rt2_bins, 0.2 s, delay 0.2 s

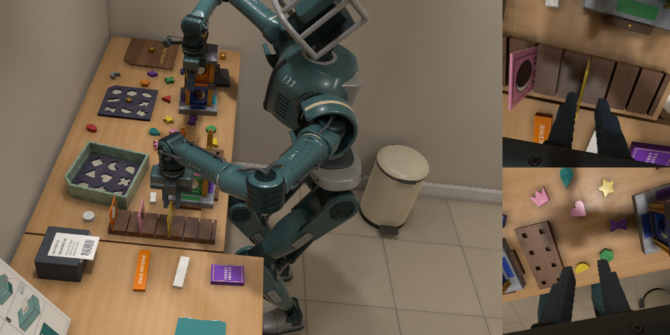R 368 -188 216, -1 -1 -100, -18 -98 1, 26. L 446 241 110, -1 1 -100, -98 18 1, 21. Base. Camera 509 1291 1223, -19 -72 -67, -98 15 12

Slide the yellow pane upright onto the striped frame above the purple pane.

0 128 128 128 128 128 128 195 128 128 122 128 128 128 207 128 128 128
